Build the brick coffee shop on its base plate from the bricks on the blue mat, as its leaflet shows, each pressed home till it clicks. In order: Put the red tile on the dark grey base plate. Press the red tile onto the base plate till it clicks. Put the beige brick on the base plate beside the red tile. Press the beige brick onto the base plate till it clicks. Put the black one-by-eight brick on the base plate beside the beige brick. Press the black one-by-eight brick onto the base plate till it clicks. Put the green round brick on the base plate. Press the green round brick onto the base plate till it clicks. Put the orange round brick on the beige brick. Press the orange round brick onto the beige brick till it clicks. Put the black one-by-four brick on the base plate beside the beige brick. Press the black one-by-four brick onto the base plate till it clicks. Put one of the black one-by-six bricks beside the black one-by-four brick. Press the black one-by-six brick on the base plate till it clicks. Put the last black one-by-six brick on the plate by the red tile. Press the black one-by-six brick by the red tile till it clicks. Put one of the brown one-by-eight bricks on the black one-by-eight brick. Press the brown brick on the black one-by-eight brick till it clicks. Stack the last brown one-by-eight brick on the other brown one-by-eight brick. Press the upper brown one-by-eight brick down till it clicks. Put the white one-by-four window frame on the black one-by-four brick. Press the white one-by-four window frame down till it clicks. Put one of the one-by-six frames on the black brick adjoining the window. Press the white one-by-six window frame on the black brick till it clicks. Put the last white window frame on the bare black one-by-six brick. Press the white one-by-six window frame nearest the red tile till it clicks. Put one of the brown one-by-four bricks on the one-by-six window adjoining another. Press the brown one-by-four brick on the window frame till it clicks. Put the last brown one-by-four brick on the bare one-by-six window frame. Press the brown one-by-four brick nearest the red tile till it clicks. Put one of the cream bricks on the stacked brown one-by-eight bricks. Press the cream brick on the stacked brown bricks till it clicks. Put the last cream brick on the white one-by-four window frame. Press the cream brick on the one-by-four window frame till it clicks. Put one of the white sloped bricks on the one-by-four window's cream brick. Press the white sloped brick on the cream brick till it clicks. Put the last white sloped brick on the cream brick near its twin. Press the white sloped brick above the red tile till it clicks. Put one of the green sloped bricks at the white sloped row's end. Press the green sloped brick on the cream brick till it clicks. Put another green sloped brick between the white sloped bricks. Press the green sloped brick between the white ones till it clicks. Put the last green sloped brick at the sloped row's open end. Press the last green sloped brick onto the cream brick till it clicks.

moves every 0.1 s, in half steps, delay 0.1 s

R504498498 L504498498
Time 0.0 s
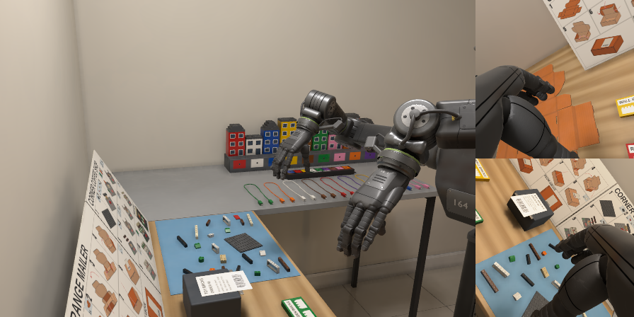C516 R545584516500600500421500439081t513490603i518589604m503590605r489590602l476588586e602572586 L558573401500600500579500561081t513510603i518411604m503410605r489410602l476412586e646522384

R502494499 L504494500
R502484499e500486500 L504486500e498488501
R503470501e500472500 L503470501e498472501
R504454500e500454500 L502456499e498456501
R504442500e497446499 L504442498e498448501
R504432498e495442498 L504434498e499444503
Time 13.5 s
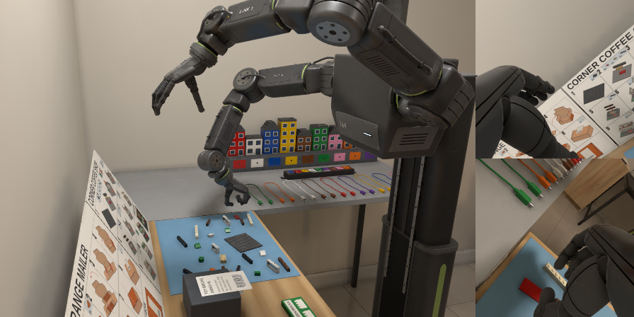C516 R507637579500600500595500531014t514520591i515556591m505537562r491534555l482533550e517536602 L473535479500600500596500528081t513510603i518411604m503410605r489410602l476412586e550484431

R499550498t500501500m500500501r500500501l500500501
R502546499l500500501
R502536499
R504522498
R502514499
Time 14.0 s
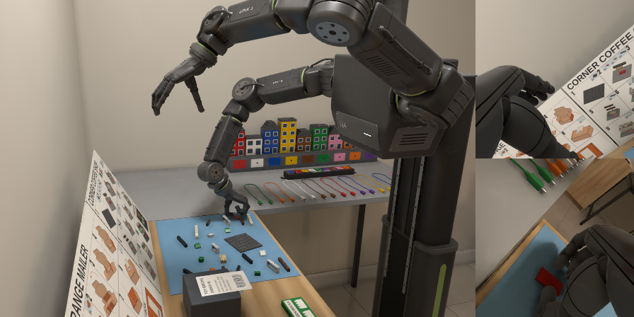C516 R506647579500600500595500532013t514521590i515558592m505537563r491534556l482533550e517543599 L473535479500600500596500528081t513510603i518411604m503410605r489410602l476412586e550484431

R504508498
hold
hold
Ri499500501
Rt500501500
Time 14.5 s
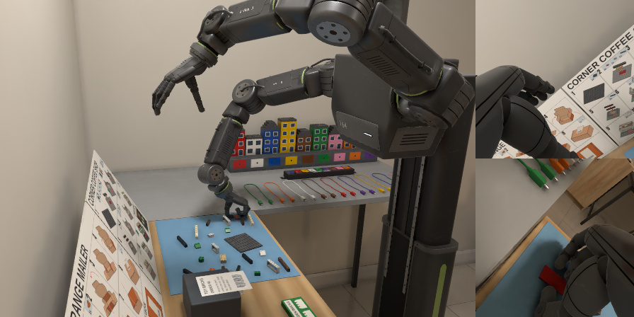C516 R507648579500600500595500532013t514521590i515557591m505537563r491534556l482533550e517545598 L474535479500600500596500528081t513510603i518411604m503410605r489410602l476412586e550484431

Rt501505500i500496501
R499498498
Ri500496501
Rt500502500i501495500
Ri501495500
Rt500501500i501495500
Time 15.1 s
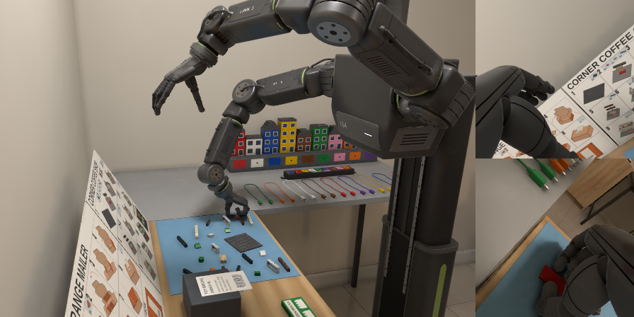C516 R507648579500600500595500532007t515526590i515554592m505537563r491534556l482533550e517545598 L474535479500600500596500528081t513510603i518411604m503410605r489410602l476412586e550484431

Rt500502500i500497500
Rt500499500i500499500
Rt500501498i500497498m500500498r500500498l500500498
Rt500502498i500496498m500500497l501500498
Rt500504498i500495498r500500497
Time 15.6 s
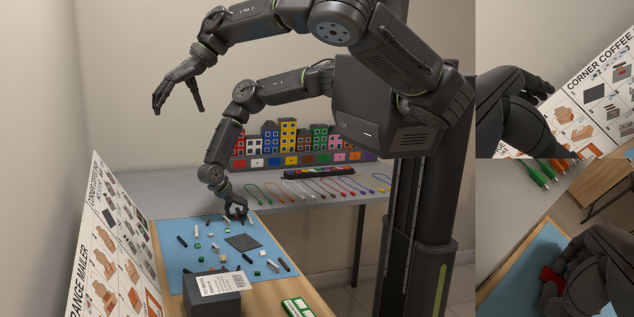C516 R506648579500600500595500532005t515526590i515551591m505537562r491534555l482533549e517545598 L473535479500600500596500528081t513510603i518411604m503410605r489410602l476412586e550484431

Ri501496499m500500497l501500498
Rr500500498
Rm500500497r500500498l500500498
R502492499t500504499r500500498l500500498
R501468497m500500497r500500498
R504450483500498500500
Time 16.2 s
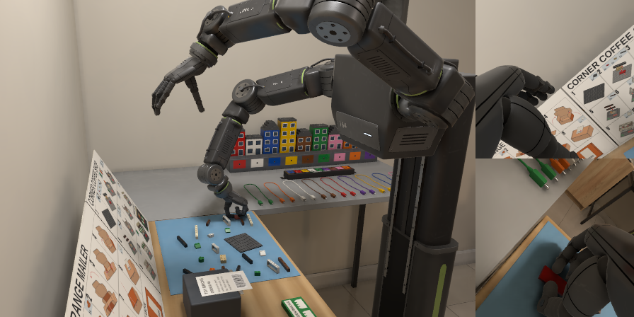C516 R506647579500600500595500532005t514526590i516551592m505537557r492534551l482533546e517544599 L473535479500600500596500528081t513510603i518411604m503410605r489410602l476412586e550484431

R506452443500492500500i501495498m500500498r500501498l500501499
R511470404500486500500e472492455
R512486375500484500500e458504422
R513494366500484500500e460516411
R512500365500484500500e466524406
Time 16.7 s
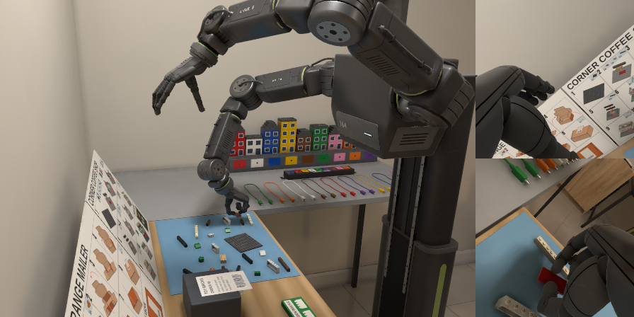C516 R507641566499600500593500538005t514526590i516550592m505537554r492534549l482534545e513541594 L474535479500600500596500528081t513510603i518411604m503410605r489410602l476412586e550484431

R513504366500482500500e471528397
R514508368500482500500e477532390
R511514373500484500500e484530391
R511522393498486501500e493534403
R509526420498490501500
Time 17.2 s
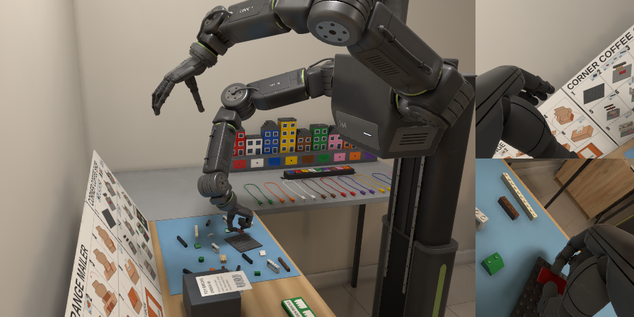C516 R509642538500600501587500549005t514526590i516550592m505537554r492534549l482534545e507546573 L473535479500600500596500528081t513510603i518411604m503410605r489410602l476412586e550484431

R506518454
Rt502505498i500496498r500501499l500501499
hold
hold
hold
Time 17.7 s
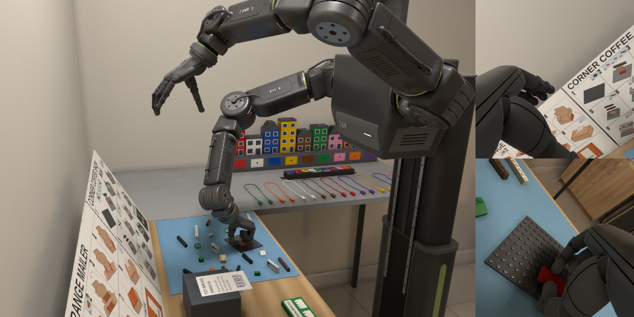C516 R510645528500600500585500553005t515526591i516550592m505537554r492535548l482535544e507550563 L473535479500600500596500528081t513510603i518411604m503410605r489410602l476412586e550484431

hold
hold
hold
R501500502
hold
hold
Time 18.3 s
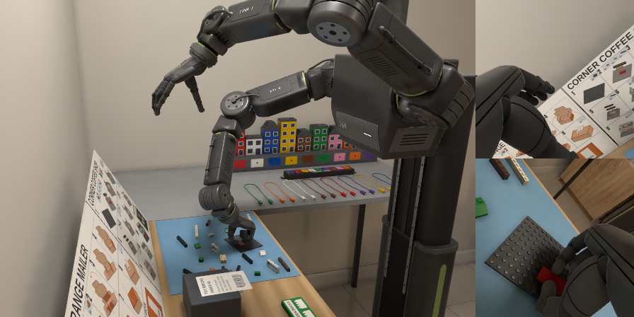C516 R510646528500600500585500553005t516526591i515550592m505537554r492535548l482535544e507550563 L473535479500600500596500528081t513510603i518411604m503410605r489410602l476412586e550484431

hold
R506500498516492513500
R507500497532488523500
R507500497532488523500
R506500498
R504502498t499505498
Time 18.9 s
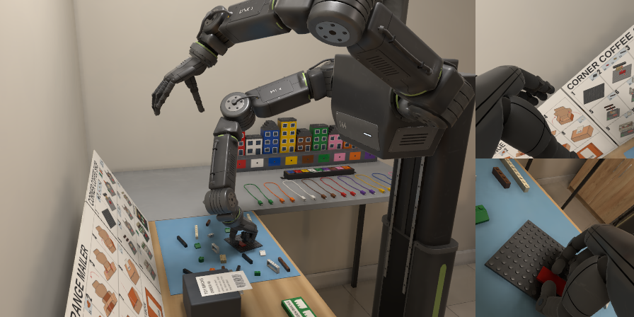C516 R510646528490599512582501557005t516526591i515550592m505537554r492535548l482535544e507550557 L473535479500600500596500528081t513510603i518411604m503410605r489410602l476412586e550484431

R503504501
hold
hold
hold
R502498499500506500500
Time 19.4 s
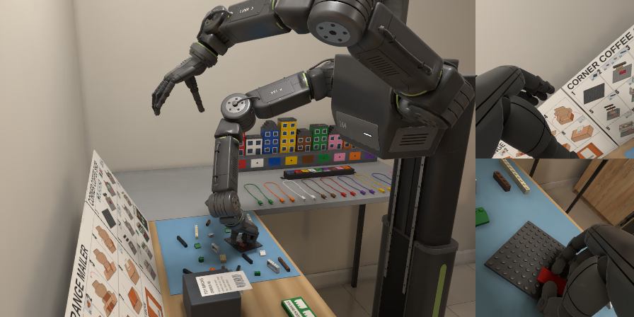C516 R510646528488598515581501558005t515526591i515550592m505537554r492535548l482535544e508551555 L473535479500600500596500528081t513510603i518411604m503410605r489410602l476412586e550484431

R503496501500512500500
R503496501500512500500
R503498501
R502502499
hold
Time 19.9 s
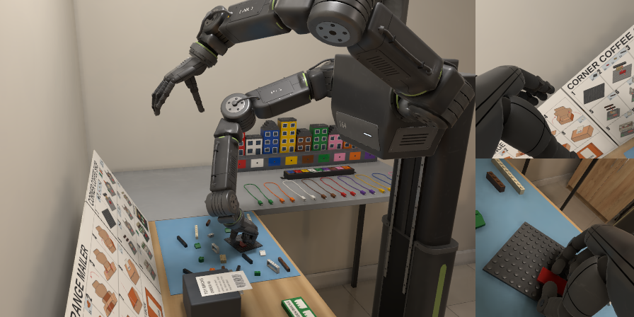C516 R510646529489598516585501553005t515526591i515550592m505537554r492535548l482535544e508551557 L473535479500600500596500528081t513510603i518411604m503410605r489410602l476412586e550484431

R502502499
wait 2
R503498501500502500500
R503496501500504500500
R502498499
hold
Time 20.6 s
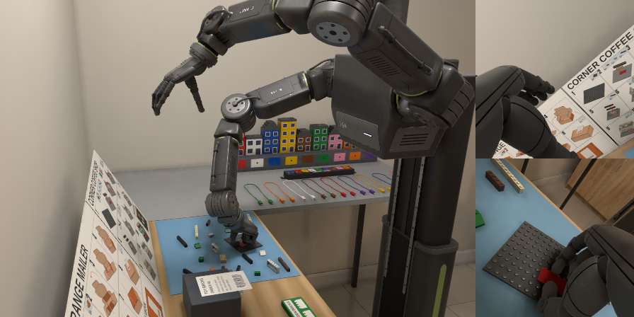C516 R510646528489598516585501552005t515526591i515550592m505537554r492535548l482535544e508551557 L473535479500600500596500528081t513510603i518411604m503410605r489410602l476412586e550484431

R502502499
hold
hold
R503500501
R503498501
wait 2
R502500499
R502502499
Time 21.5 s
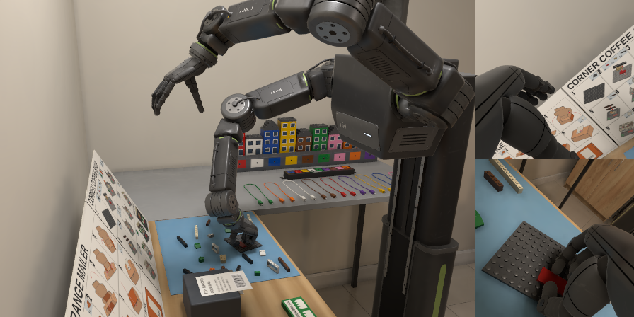C516 R510647528489598516586501552005t515526591i515550592m505537554r492535548l482535544e508551557 L473535479500600500596500528081t513510603i518411604m503410605r489410602l476412586e550484431

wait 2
Rt500503499i500497499
R502500499t500501500i500499500e499498492
Rt500499500i500501500
R502498499t500498500
R503496501t500497500i500502500
R503492501t500497500i500503500
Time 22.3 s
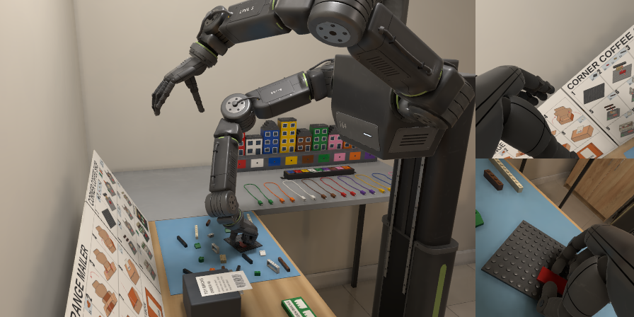C516 R510647528489598516586501552006t515526590i515551592m505537554r492535548l482535544e508551556 L473535479500600500596500528081t513510603i518411604m503410605r489410602l476412586e550484431

R503478501t499494501i499507500m500500503r500500502l500499502
R502466499t499496500m500500505l500499503e491474499
R502470499m500500505r500499505l500500503e492472501
Rm500500505l501499503e496484495
R503494501r500500503
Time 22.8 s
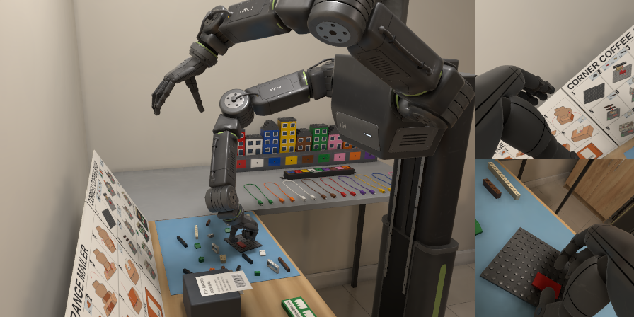C516 R510642528489598516586501552015t514520591i514558592m505537559r492535551l481534546e506547557 L473535479500600500596500528081t513510603i518411604m503410605r489410602l476412586e550484431

Rr500500502l501499502
Rm500500501r500500502l500499502
hold
Rt500500501i499501502l500500501
Rt501495507i498508508
Rt501484513i498519513
Rt502476512i499524510
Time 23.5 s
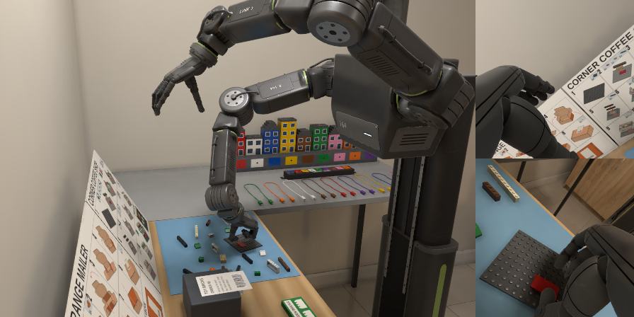C516 R510642528489598516586501552017t514519592i513561595m505537562r492534555l482533550e506546557 L473535479500600500596500528081t513510603i518411604m503410605r489410602l476412586e550484431

Rt499475506i501520504
Rt498484500i501512499
Rt498492499
hold
hold
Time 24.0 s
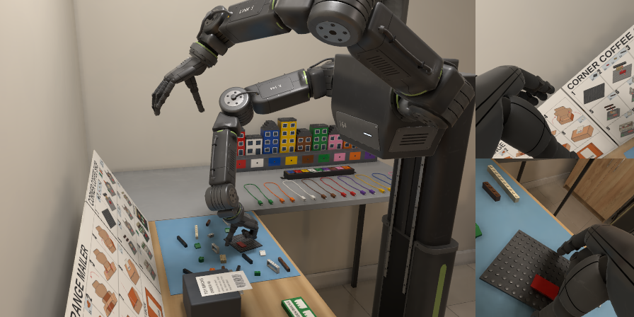C516 R510642528489598516586501552059t513491603i513588604m505537562r492534555l482533550e506546557 L473535479500600500596500528081t513510603i518411604m503410605r489410602l476412586e550484431

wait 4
R495496493495500504500t500509502i500490502
R489494489490498507500t500514502i500489502
R484494487489496509500t500513501
R484496487489496509500t500504500i500494500
R486496488489496509500t500502499i500496500
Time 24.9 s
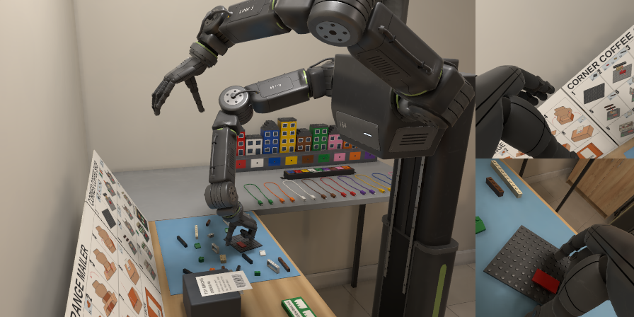C516 R509641527486598512585506552044t513501605i513579605m505537562r492534555l482533550e506545558 L473535479500600500596500528081t513510603i518411604m503410605r489410602l476412586e550484431

R486494488489496509500i500498500
R486492488490496507500t500509500i500493500m500500499r500500499l500500499
R486492488490496507500t500502500i500498500m500500501r500499500l501500500
R489494489490498507500t499500500i500501500l500500501
R492496492492498506500i500503500m500500501l500500501
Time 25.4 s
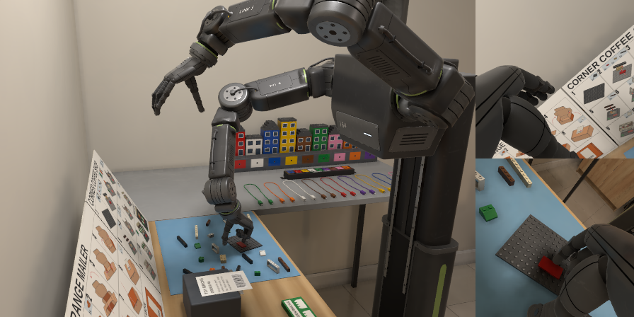C516 R505640524480598504583514554035t513507605i513572605m505537562r492534555l482533550e505544559 L473535479500600500596500528081t513510603i518411604m503410605r489410602l476412586e550484431

R496500495
R499504498t500499500
R500514500
R502522499
R502528499
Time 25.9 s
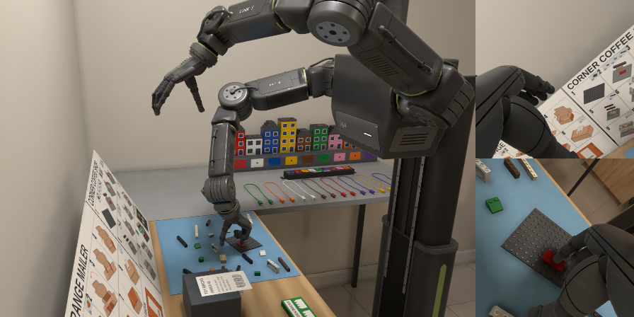C516 R504641523478598500582518554039t512504604i513574605m505537563r492533555l482533550e505544560 L473535479500600500596500528081t513510603i518411604m503410605r489410602l476412586e550484431

R500536500499500503500
R500538500i499501500
hold
Ri498504501
hold
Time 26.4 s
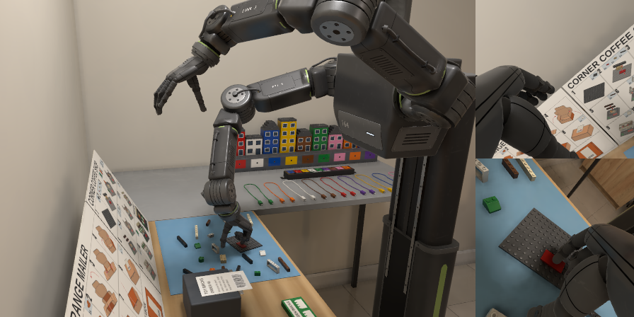C516 R505642523480598502582516555038t512504604i514571604m505537563r492533555l482533550e506546558 L475535479500600500596500528081t513510603i518411604m503410605r489410602l476412586e549484431

Ri497505502
Ri497506502
R498500501500500500500t500502500i497504502 L498502501
hold
Rt500502500i497505501
